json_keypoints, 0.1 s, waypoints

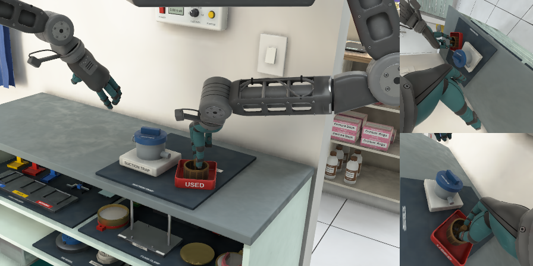R 223 -76 924, 1 0 -100, 99 -17 1, 9, tips 15 29 125, 15 64 126, 6 42 67, -10 42 60. L 436 146 1048, 73 -14 -67, 53 73 43, 96, tips 15 12 123, 21 -104 125, 4 -107 125, -13 -107 122. Base. Camera -750 298 1422, 86 -33 -38, -34 -94 4
{"right": {"points": [222.1, -76.3, 1043.9, 208.6, -73.5, 923.8, 237.2, -78.5, 924.0], "thumb": [14.8, 29.4, 124.6], "index": [15.2, 64.4, 125.6], "middle": [6.4, 42.5, 66.8], "ring": [-10.2, 41.6, 60.1]}, "left": {"points": [348.1, 162.5, 1128.4, 466.7, 188.3, 1073.4, 405.0, 103.9, 1023.1], "thumb": [14.9, 12.1, 123.0], "index": [20.7, -104.1, 124.8], "middle": [4.0, -106.7, 125.3], "ring": [-12.9, -106.9, 121.5]}, "base": [0.0, 0.0, 0.000]}

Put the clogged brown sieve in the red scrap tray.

{"right": {"points": [214.6, -79.5, 1083.6, 208.8, -72.5, 963.0, 236.9, -79.4, 964.8], "thumb": [14.8, 28.7, 124.6], "index": [14.7, 64.0, 125.6], "middle": [6.4, 43.2, 70.8], "ring": [-10.2, 40.6, 65.2]}, "left": {"points": [349.7, 161.6, 1129.0, 467.7, 187.8, 1072.8, 405.6, 103.4, 1022.9], "thumb": [15.7, 11.4, 123.1], "index": [20.9, -105.7, 124.6], "middle": [4.3, -107.5, 125.4]}, "base": [0.3, 0.1, 0.000]}
